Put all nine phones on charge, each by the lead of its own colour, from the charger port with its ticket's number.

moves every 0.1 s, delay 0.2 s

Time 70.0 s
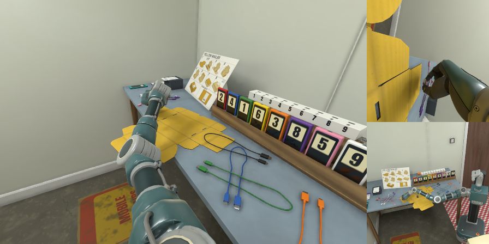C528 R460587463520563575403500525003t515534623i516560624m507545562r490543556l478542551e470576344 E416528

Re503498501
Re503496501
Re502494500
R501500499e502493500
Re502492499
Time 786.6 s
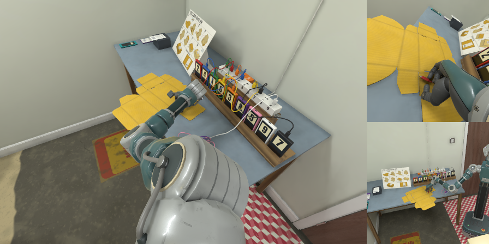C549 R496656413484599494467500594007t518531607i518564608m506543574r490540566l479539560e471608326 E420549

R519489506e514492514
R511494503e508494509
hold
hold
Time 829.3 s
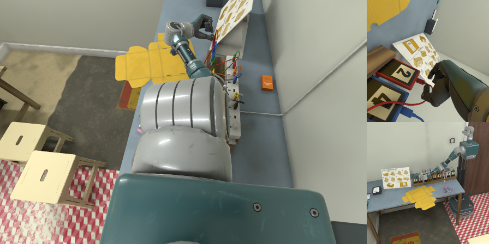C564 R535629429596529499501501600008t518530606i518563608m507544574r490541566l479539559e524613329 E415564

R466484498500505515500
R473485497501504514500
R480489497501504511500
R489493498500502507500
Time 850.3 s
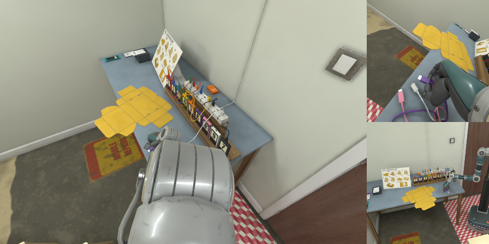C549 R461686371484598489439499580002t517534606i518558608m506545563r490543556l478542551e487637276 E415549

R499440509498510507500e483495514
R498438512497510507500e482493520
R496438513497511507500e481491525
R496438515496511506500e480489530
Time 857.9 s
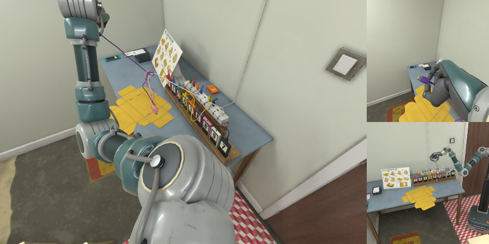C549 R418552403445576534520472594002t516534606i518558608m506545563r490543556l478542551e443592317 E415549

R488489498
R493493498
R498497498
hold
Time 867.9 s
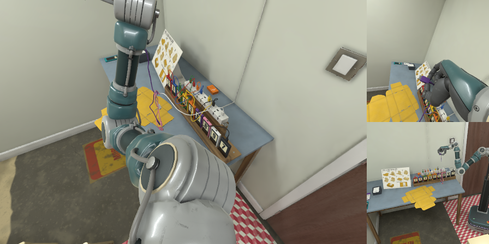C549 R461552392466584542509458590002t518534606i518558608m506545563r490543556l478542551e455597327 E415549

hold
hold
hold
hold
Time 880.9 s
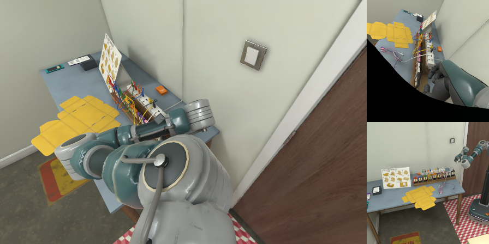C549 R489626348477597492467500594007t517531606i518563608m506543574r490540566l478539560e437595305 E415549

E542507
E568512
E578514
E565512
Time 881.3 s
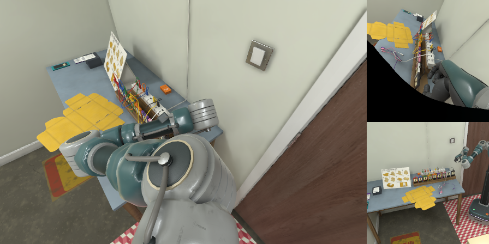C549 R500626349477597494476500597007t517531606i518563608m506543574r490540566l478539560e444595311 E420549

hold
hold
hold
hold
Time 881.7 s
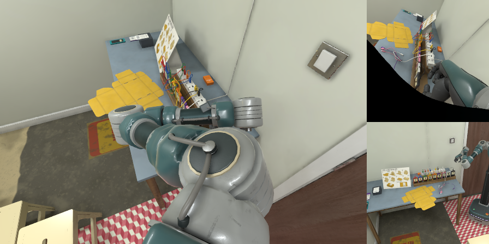C552 R529625347476597500501500600007t517531606i518563608m506543574r490540566l478539560e466594324 E435552

hold
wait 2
R501499499
R503498500
R506496501501502499500e504505500
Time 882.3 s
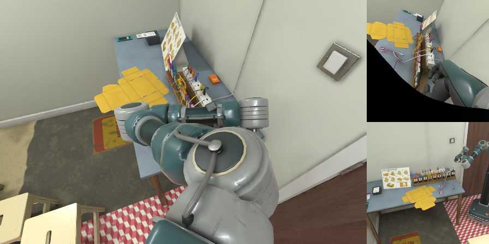C552 R531625347476597500502500600007t517531606i518563608m506543574r490540566l478539560e467594324 E435552

R510494503502503497500e506509498
R513491506503504496500e508513497
R516487509504505496500e512515497
R518484511505505495500e515518497
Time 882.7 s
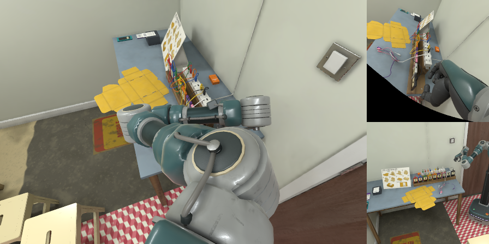C552 R534622349479598503506498600007t517531606i518563608m506543574r490540566l478539560e469597324 E435552

R519480513506505494500e518520496
R519477514507506494500e521523495
R517473516507506494500e524524493
R513470518508505494500e527526492
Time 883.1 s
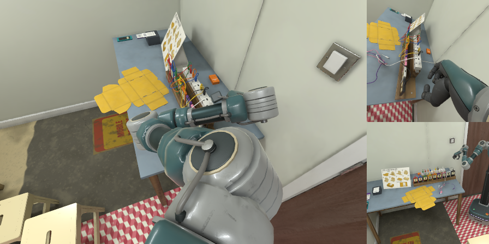C552 R542615355488598512513489599007t517531606i518563608m506543574r490540566l478539560e476606322 E435552

R509468520509503494500e530527491
R503468520510501494500e534526489
R496467520510500495500e537525488
R488469520510498497500e540523487
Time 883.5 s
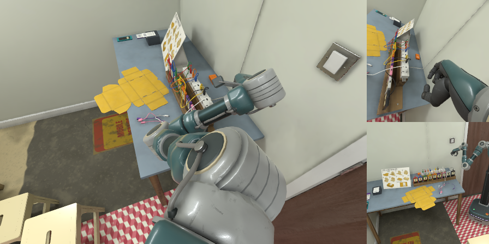C552 R546602364497597524516477596007t517531606i518563608m506543574r490540566l478539560e489616319 E435552

R480473519508496498500e543521485
R472479516506494499500e546519484
R465486513504493501500e548516483
R460494509501491502500e550513483
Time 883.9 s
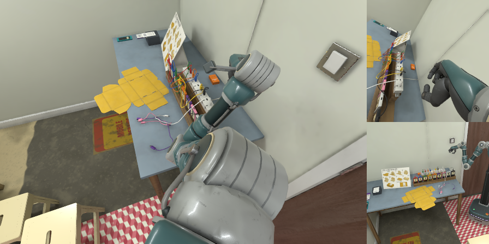C552 R540592372500594534512467594007t517531606i518563608m506543574r490540566l478539560e502624315 E435552

R456504505498491503500e551508481
R455513501495493505500e551505481
R457521497493496508500e551501481
R462526495492500510500e549497483
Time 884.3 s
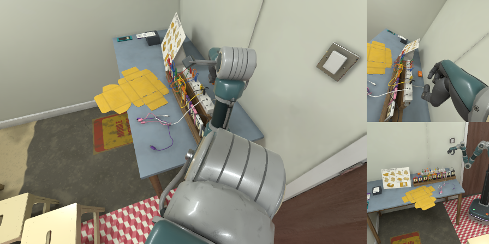C552 R520592376493595532501468595007t517531606i518563608m506543574r490540566l478539560e528629306 E435552

R468529494491503511500e545493485
R473530493491506512500e541490487
R479530493491509512500e537488489
R483530493491511512500e534487490
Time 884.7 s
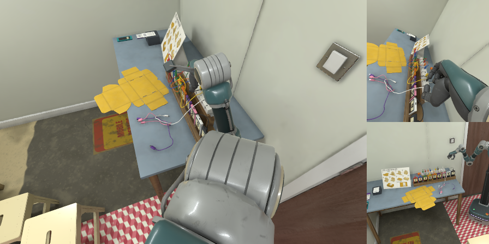C552 R505603373481596520508481598007t517531606i518563608m506543574r490540566l478539560e548626300 E435552

R487529493492512511500e531486491
R490529492493512511500e528486492
R492528491493512510500e526486494
R494527491493512509500e523486495
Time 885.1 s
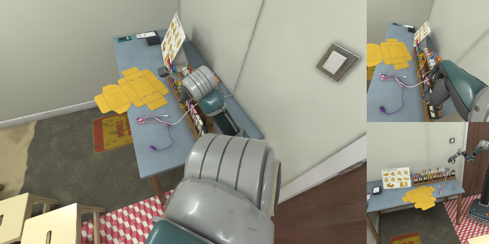C552 R499616370469594513526495597007t517531606i518563608m506543574r490540566l478539560e561621297 E435552

R497525491494512508500e521486496
R499524491494511507500e519487496
R500522491495510506500e516488496
R500520491495509506500e514489497
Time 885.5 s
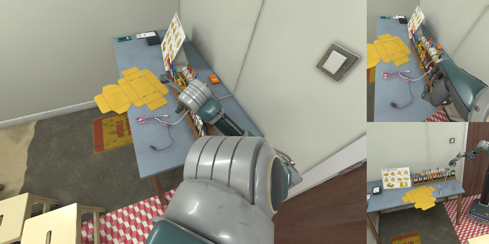C552 R497627367460591510541508591007t517531606i518563608m506543574r490540566l478539560e570615295 E435552

R501518491496508505500e511490497
R501514492496507504500e510491499
R501511494497505502500e507492500
R501508496498504501500e505495500
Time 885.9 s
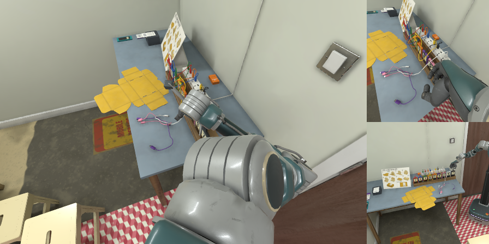C552 R498635363454589510551517584007t517531606i518563608m506543574r490540566l478539560e575611294 E435552

R501505497499502501500e504497499
R500502498e502498500
hold
hold
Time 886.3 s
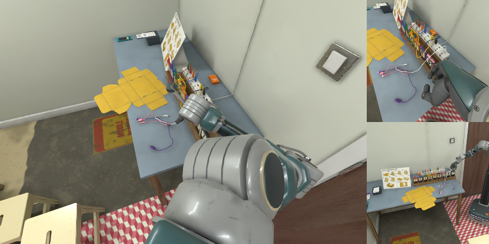C552 R498637363453588509553520582007t517531606i518563608m506543574r490540566l478539560e576610294 E435552

hold
hold
hold
R498500499
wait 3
Re497504498
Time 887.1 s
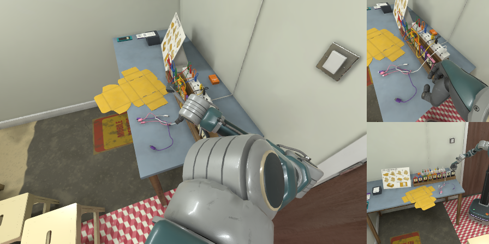C552 R498637363453588509553520582007t517531606i518563608m506543574r490540566l478539560e576610294 E435552

Re486517489
Re475529480
Re468533477
Re464531478
Re462528479
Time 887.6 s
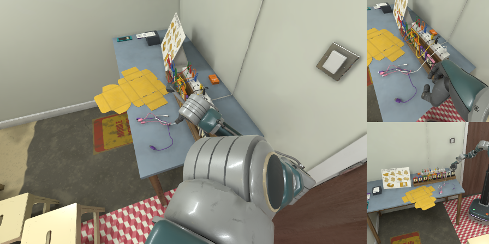C552 R498637362453588509553520582007t517531606i518563608m506543574r490540566l478539560e568619287 E435552

Re462524482
hold
Re490505497
hold
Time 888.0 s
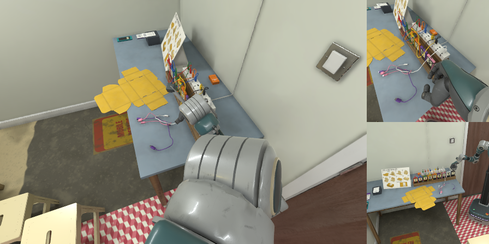C552 R498637363453588509553520582007t517531606i518563608m506543574r490540566l478539560e554629279 E435552

hold
R499499499
R498502498
R493511496
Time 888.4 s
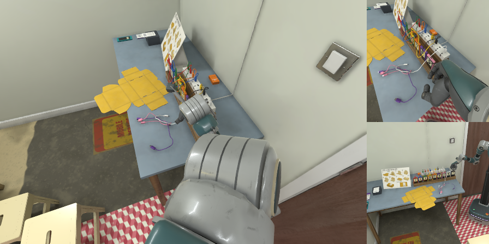C552 R498637363453588509553520582007t517531606i518563608m506543574r490540566l478539560e554629279 E435552

R488523494e505498494
R482534491e511495495
R479543490e513493498
R475550488e503499496
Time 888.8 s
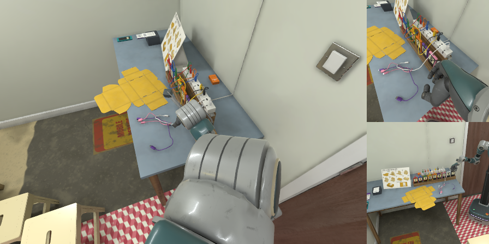C552 R494646361454588509553520582007t517531606i518563608m506543574r490540566l478539560e555629277 E435552

R473553487e500500500
R473552487e493503499
R476549489e492503504
R478543492500500500500e492503508
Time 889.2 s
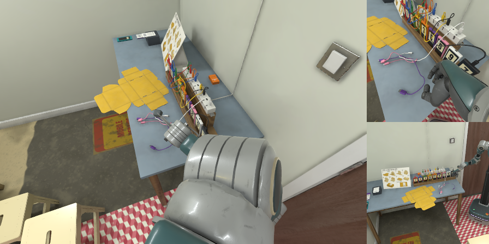C552 R483667356454588509553519582007t517531606i518563608m506543574r490540566l478539560e556629276 E435552

R482537496e490504508
R487530499
R490523499
R494512499
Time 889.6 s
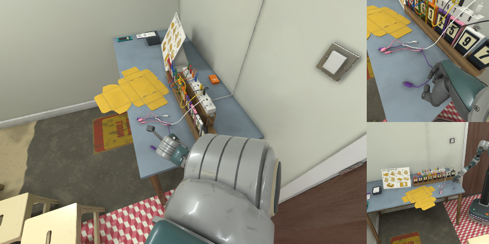C552 R476684354454588509553519582007t517531606i518563608m506543574r490540566l478539560e551631278 E435552

R498504499
hold
hold
hold
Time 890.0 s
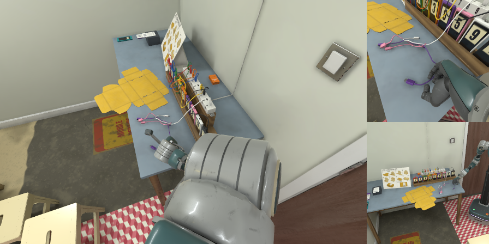C552 R474687354454588509553519582007t517531606i518563608m506543574r490540566l478539560e549631278 E435552

hold
hold
R501499500
hold
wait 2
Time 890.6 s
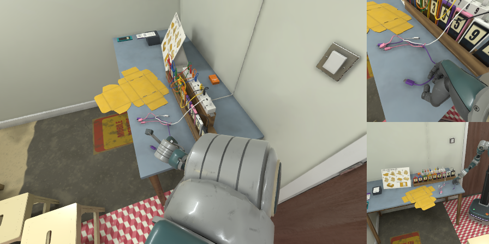C552 R475687355454588509553519582007t517531606i518563608m506543574r490540566l478539560e549631278 E435552

R491505500
R483510502500499499500
R478515503
R480517503
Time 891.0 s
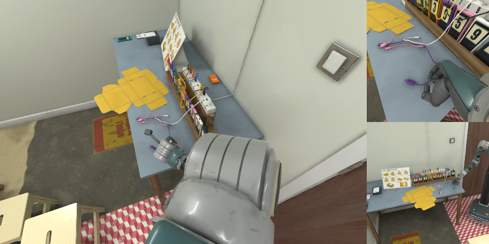C552 R471689355454588509553519583007t517531606i518563608m506543574r490540566l478539560e546633279 E435552

R487517501
R495514500e494501505
R500508499
R501502499
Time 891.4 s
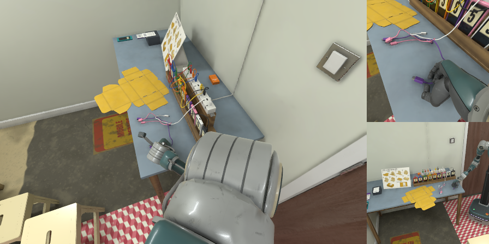C552 R466696356454589509553519583007t517531606i518563608m506543574r490540566l478539560e540634280 E435552

hold
Rt500502500i500498501
Rt500505500i500496501
hold
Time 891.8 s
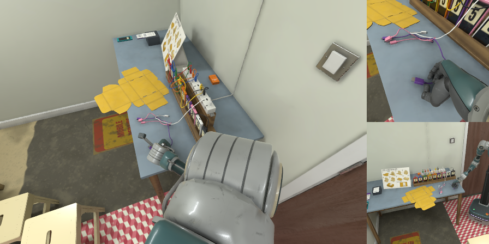C552 R466696356454589509553518583007t517531606i518562607m506543574r490540566l478539560e540634281 E435552

Ri500495500
Rt500502500i500495500
Ri500495500
Rt500502500i500495500
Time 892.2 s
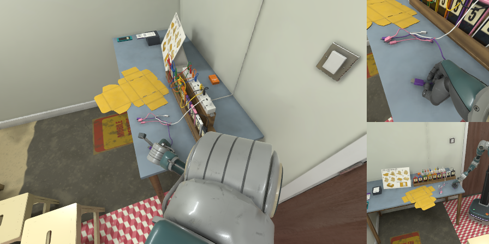C552 R466696356455589509553518583000t517536606i518557608m506543574r490540566l478539560e540634281 E435552

Rt500502500i501495499
Rt500503500i501495499
Rt500504500i501496499
Rt500504500i500496499
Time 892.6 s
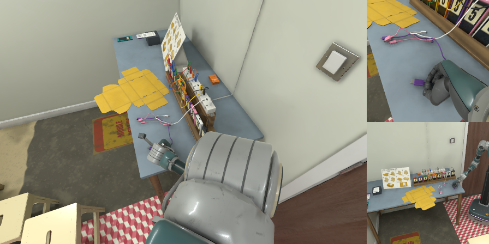C552 R466696356454589509553519583000t517538606i519552608m506543574r490540566l478539560e540634281 E435552

Rt500504500
Rt500505500
hold
Rt501505499
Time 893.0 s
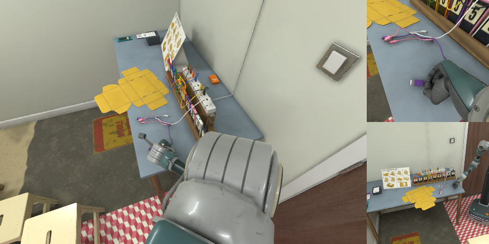C552 R466696356454589509553519583000t517540607i519551608m506543574r490540566l478539560e540634281 E435552

Rt501506499
Rt500506499i501496498
hold
Rt500502498i500498498
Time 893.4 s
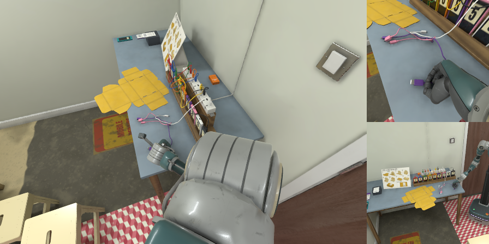C552 R466696356454588509553519583000t517541608i519551609m506543574r490540566l478539560e540634281 E435552

Rt501504497i501496497m500500499r500500499l500500499
Rt501508495i501493495m500500497r500500497l501500497
Rt502511494i502491494
R494507500t501510495i502492495e496501507
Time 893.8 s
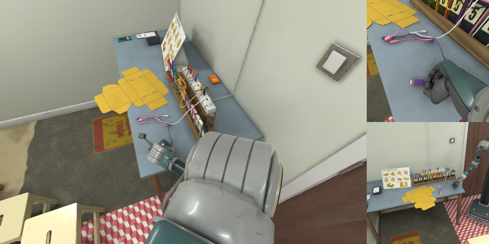C552 R466696356454588509553519583000t517541607i519551608m506543573r490540565l479539558e540634281 E435552

R478523502500499499500t501503497i501499497r499500500l500500501e479504514
R469534503501497499500t500494499i499508500m500500502r500500502l500500502e468505514
R475534499502494498500t500490502i498513501
R484533497503492498500t500489504i498514503m500500502l500500502
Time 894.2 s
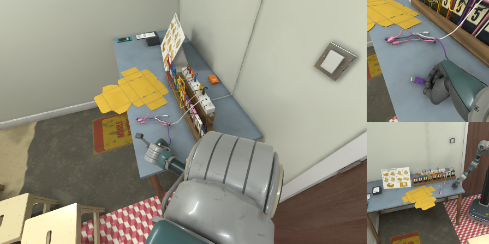C552 R460697360455588512552516584000t518541605i520551605m506543572r490540564l479539557e536635285 E435552

R498504505498501501500t499498502i498507506r500501502 B500500500
Rt499500503i498505507
Ri498504507r500501502
Rt500502501i499504506r500500501
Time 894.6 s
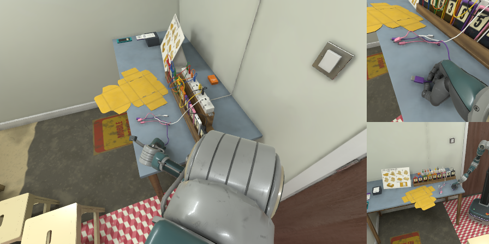C552 R459697361459590514552510585000t518535606i519556606m506543574r490540566l479539560e533635285 E435552

Rr499500500
R501505496t500501500i498506505r500500499
hold
R501504497
